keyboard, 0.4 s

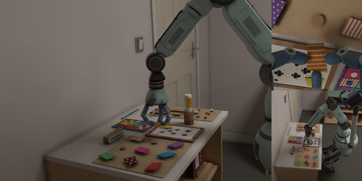R 64 393 1107, 0 100 0, -66 0 75, 30, tips 0 -24 132, 20 11 132, -19 11 132. Base. Camera 1253, -2 22 98, 100 7 0

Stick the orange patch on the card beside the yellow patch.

> d11 w25 e38 x15
